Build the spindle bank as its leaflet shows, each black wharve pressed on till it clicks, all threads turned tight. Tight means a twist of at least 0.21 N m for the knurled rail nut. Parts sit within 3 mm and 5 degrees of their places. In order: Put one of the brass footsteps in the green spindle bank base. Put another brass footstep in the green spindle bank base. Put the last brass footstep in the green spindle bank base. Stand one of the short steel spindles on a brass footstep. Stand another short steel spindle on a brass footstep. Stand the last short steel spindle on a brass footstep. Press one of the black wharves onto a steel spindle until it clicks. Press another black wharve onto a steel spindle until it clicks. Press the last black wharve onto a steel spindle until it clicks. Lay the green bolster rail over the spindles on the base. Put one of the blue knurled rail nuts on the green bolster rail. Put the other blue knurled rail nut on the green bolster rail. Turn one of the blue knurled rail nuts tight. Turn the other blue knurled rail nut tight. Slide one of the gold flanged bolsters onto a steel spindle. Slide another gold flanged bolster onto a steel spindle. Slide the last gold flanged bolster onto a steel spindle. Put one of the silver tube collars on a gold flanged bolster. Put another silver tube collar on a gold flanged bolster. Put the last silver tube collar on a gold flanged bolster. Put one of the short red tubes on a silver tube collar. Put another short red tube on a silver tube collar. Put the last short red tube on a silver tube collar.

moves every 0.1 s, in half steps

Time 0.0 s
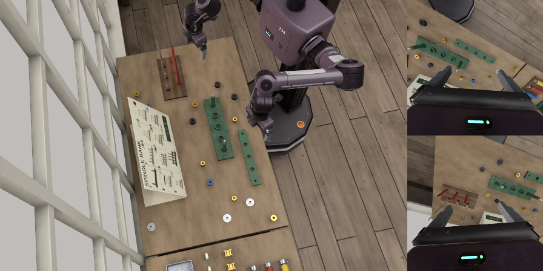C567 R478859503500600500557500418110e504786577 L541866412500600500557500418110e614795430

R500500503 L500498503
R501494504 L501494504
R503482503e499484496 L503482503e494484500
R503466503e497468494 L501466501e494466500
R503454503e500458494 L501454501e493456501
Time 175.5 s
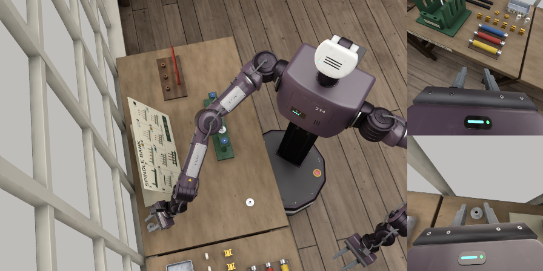C567 R427929325436571471459500591039e492840408 L616901285441571461445500583040e708826362

R500500506
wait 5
R500498506
hold
hold
hold
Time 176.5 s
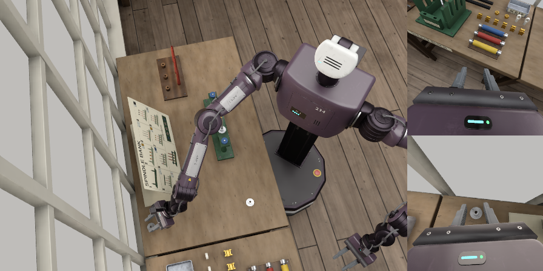C567 R427929326436571471459500591039e492840408 L616901285441571461445500583040e708826362

R501518504
R500538506500500503461
R501536504
R501520504
R501508504
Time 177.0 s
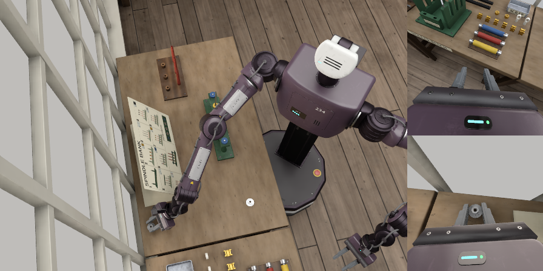C567 R427937326435570471459499591022e497846406 L616902285441571461445500583040e708826362

hold
hold
hold
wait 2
R511478500499494499500
R527458493500490497500
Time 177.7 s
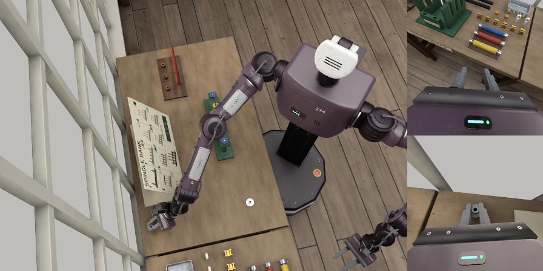C567 R428935325436570470457500590016e495845407 L616902285441571461445500583040e708826362

R550442485501486499500e470440510
R577438478501482499500
R586434483501482499500
R586434486501482499500
R585432493501482499500
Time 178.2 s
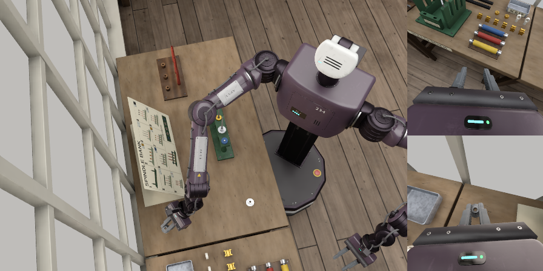C567 R447919320442571461444499583016e486828412 L616902285441571461445500583040e708826362

R583430502500482497500
R580428511499480499500
R579428518500480500500e485452528
R580428525500480500500e488452525
R580430531500480500500e490454530
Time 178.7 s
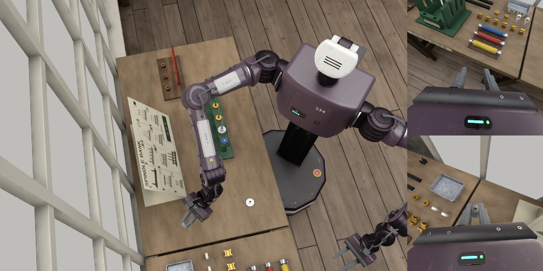C567 R470899323451572451429500571016e481813421 L616901285441571461445500583040e708826362

R579432535500482500500
R577432539500482500500
R579436541500480500500
R580438539500480500500
R583440539500482500500
